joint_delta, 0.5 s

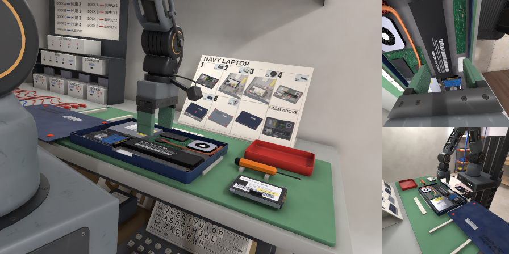R joints -14 21 123 0 36 -88, 426 89 91, 0 0 -100, -98 -20 0, 70. Torso joints 540. Base. Camera 13 -317 257, 78 57 -27, 62 -78 12

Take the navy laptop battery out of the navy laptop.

R500501500500500500500 B519500500
